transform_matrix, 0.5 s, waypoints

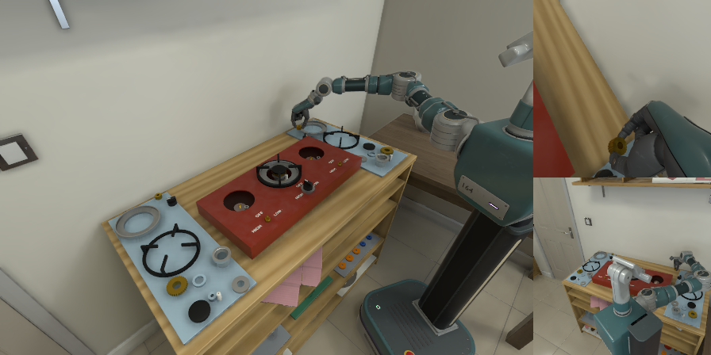R 303 -745 950, 0 0 -100, 84 -55 0, 10, tips 15 30 124, 15 65 125, 7 44 63, -10 41 57, -22 41 52. Base. Camera 783 360 1558, -21 -76 -61, -96 29 -4
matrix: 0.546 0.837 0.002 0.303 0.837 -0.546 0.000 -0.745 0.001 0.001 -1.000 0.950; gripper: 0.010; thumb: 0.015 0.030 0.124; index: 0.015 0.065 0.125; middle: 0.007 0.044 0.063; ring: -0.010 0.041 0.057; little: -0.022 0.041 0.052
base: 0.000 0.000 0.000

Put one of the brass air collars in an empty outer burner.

matrix: 0.203 0.979 0.004 0.314 0.979 -0.203 0.009 -0.678 0.009 0.002 -1.000 0.955; gripper: 0.000; thumb: 0.016 0.045 0.119; index: 0.017 0.050 0.120; middle: 0.007 0.045 0.062; ring: -0.011 0.042 0.056; little: -0.022 0.042 0.051
